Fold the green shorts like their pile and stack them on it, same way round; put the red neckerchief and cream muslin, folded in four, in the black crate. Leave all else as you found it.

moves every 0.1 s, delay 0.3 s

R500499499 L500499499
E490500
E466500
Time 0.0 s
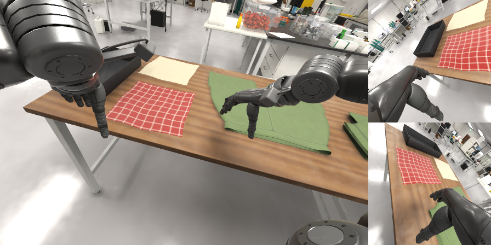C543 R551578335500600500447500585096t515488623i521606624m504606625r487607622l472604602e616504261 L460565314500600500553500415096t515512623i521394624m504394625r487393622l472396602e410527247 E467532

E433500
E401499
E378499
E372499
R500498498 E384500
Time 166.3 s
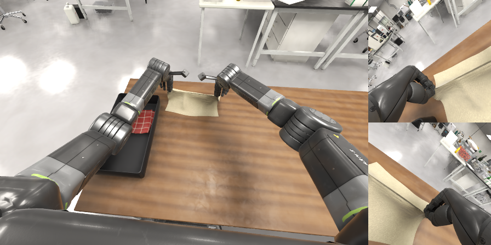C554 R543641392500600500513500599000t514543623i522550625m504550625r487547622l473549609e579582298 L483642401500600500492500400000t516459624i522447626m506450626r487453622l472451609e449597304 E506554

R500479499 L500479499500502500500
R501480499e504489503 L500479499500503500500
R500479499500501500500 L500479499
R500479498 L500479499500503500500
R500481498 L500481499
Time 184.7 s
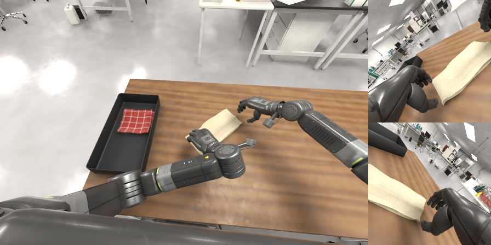C554 R571643359487598517445478581044t515517624i521576625m504576625r487577622l473579609e620590261 L519643322491598519543521412044t515483624i521424625m504424625r488424622l472421609e460622274 E506554

R496491499498504499500 L494491510497502499500e498499502
R497495498499503499500 L496495506498502499500
L497498503
R499498499
L499499499
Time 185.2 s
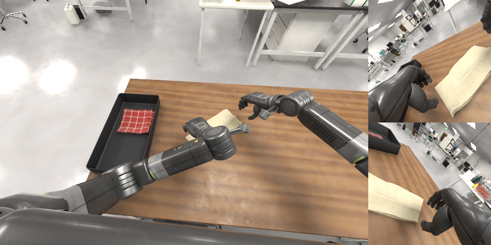C554 R570637358493599513453485587044t515517624i521576625m504576625r487577622l473579609e621587262 L516637328495599513538514409044t515483624i521424625m504424625r488424622l472421609e456620278 E506554

hold
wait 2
R498499497500501500500 L498499503500502500500
R498499495499504500500 L497499508500505499500
R497499492498507501500 L496499514499508499500
R495499490498509501500 L497499518499511498500
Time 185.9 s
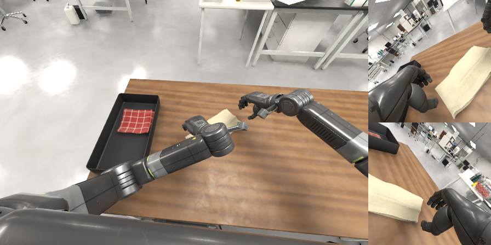C554 R570637358493599512454486588044t515517624i521576625m504576625r487577622l473579609e621587262 L515637329495599513537513408044t515483624i521424625m504424625r488424622l472421609e455620279 E506554

R494499488497511501500 L497499521499514497500
R494499487497512501500 L497499523498517497500
R494499487497513502500 L497499523498517497500
R493499488497513502500 L498499522498517497500
R492499489497513502500 L499499519498517496500e481491511
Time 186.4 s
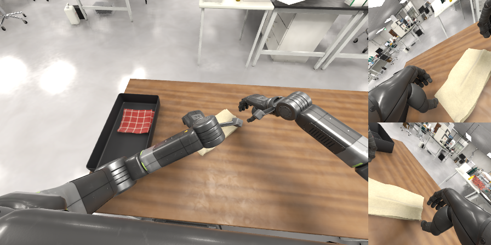C554 R568637354493599510466488593044t515517624i521576625m504576625r487577622l473579609e621589260 L515637336499599511523511403044t515483624i521424625m504424625r488424622l472421609e450619282 E506554

R492500489497513502500 L499500518498517497500e481491511
R492501490497513502500 L499500516499517497500
R492501491498512501500 L501500514499518497500
R490501491498511502500 L503500513498518497500
R489502491498511502500 L505502512498517497500
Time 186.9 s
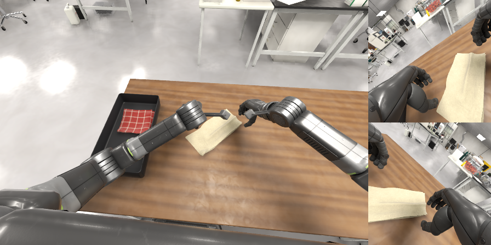C554 R565637348491599506490493599044t515517624i521576625m504576625r487577622l473579609e620593258 L515637348507600506491506401044t515483624i521424625m504424625r488424622l472421609e439614288 E506554

R488503491499511502500 L507504512498517498500
R487505491499511502500 L508505511499517498500
R487505492500510502500 L510505510499517498500
R487506493500510502500 L510506508499517498500
R487506494500510502500 L511506506498517497500
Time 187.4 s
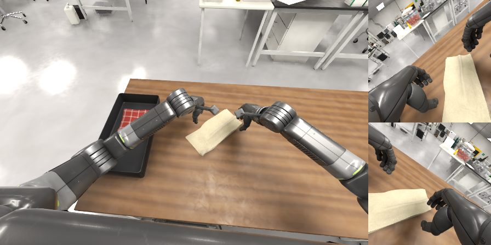C554 R561638344489599505508496600044t515517624i521576625m504576625r487577622l473579609e617597258 L517639354512599500464504407044t515483624i521424625m504424625r488424622l472421609e436611291 E506554

R487507495500510502500e488511502 L511507505498517497500
R487507497501511502500e488511502 L511507503499517498500
R488508498502511502500 L510508501499518498500
R488510498502511502500 L509509500499518497500
R489511498502511501500 L509510500499517497500
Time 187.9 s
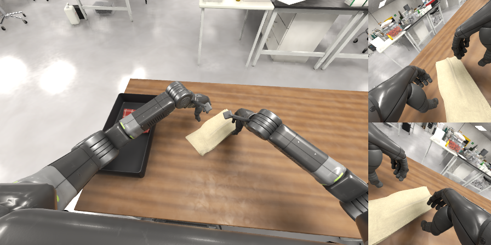C554 R554642341486599507528497596044t515517624i521576625m504576625r487577622l473579609e610605258 L524643358515599492436504423044t515483624i521424625m504424625r488424622l472421609e439605297 E506554

R488512499502512501500 L510512500499517497500
R489513499502512501500 L510513499499517498500
R489514499502511501500 L508513499499516498500
R491512499502509501500 L508511499500514498500
R493510499502507501500 L506509499500511498500
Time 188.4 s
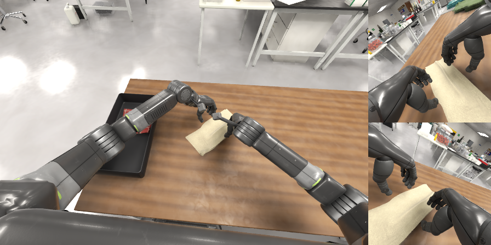C554 R549648341485598514546495588044t515517624i521576625m504576625r487577622l473579609e601612258 L529648358515598486416505446044t515483624i521424625m504424625r488424622l472421609e445602300 E506554

R495506499501505500500 L504506499500507499500
L501503499500504499500
R498500499500501500500
L499499499
hold
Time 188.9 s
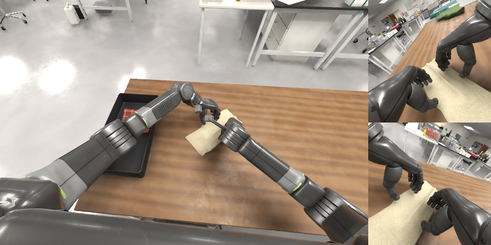C554 R546653341486597518558493582044t515517624i521576625m504576625r487577622l473579609e595616257 L532653358515597482407507463044t515483624i521424625m504424625r488424622l472421609e452600302 E506554

hold
R499502499 L500502499
R499506500 L501506498
R499510500 L501510497
R499511500 L501510497
R498509500 L500510498
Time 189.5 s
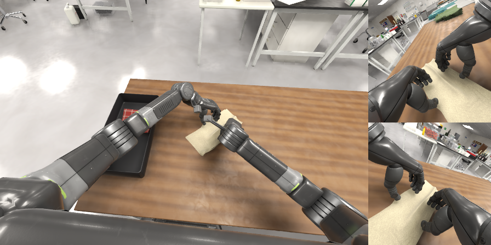C554 R546654341486597518558493581044t515517624i521576625m504576625r487577622l473579609e595616257 L532654358515597482407508464044t515483624i521424625m504424625r488424622l472421609e452601302 E506554

R498507500 L501507498
R499506500 L500506498
hold
R500504500 L499505499
R500503500t501499501
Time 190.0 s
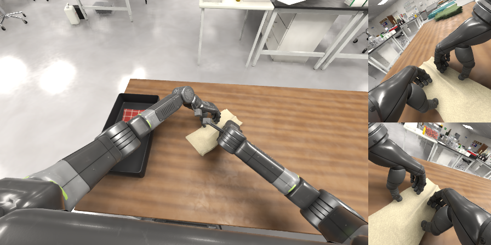C554 R545658342485597518558493581043t515518624i521576625m504576625r487577622l473579609e594617257 L533658358515597482407508463044t515483624i521424625m504424625r488424622l472421609e454601301 E506554

L499504499
hold
Rt501499501 Lt500499501
R500503499 L499503498
Lt500498500
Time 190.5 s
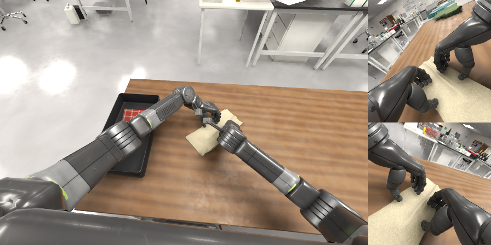C554 R545658342485597518558494581043t515518624i521576625m504576625r487577622l473579609e594617257 L533658358515597482407507463044t515483625i521424625m504424625r488424622l472421609e455601301 E506554

R499503499
hold
R499503499
hold
Rt500502500i500498500m500498500r500497500l500497500 Lt500497500i500503500m500503500r500503500l500503500
Rt500505500i500495500m500495500r500495500l500495500 Lt500495500i500505500m500505500r500505500l500505500
Rr500495500l500495500 Li500505500m500505500r500505500l500505500
Rt500505500i500496500m500495500r500494500l500495500 Li500505500m500505500r500506500l500505500
Rt500505499i500496500m500495500r500494500l500495500 Lt500496500i500505500m500505500r500506500l500505500
Rt500505499i500496500m500495500r500494500l500495500 Li500505500m500505500r500506500l500505500
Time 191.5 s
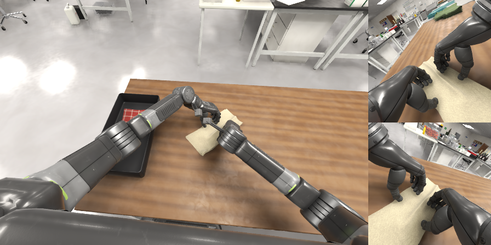C554 R545658342485597518558494581038t515520625i521573625m504573625r487573622l473575609e595617257 L533658357515597482407507463038t515481624i521427625m504428625r488427622l472425609e455601301 E506554

Rt499505500i500496500m500495500r500494500l500495500 L499504499t499496500i500505500m500505500r500506500l501505500
Ri500496500m500495500r500494500l500495500 Lt499496500i500505500m500505500r500506500l501505500
Rt499504500i500496500m500496500r500494500l500495500 Lt499495500i500505500m500505500r500506500l500505500
Rt499505500i500496500m500495500r500494500l500495500 Lt499495500i500505500m500505500r500506500l500505500
Rt499505500i500496500m500496500r500494500l500495500 Lt499495500i500506500m500505500r500506500l500505500
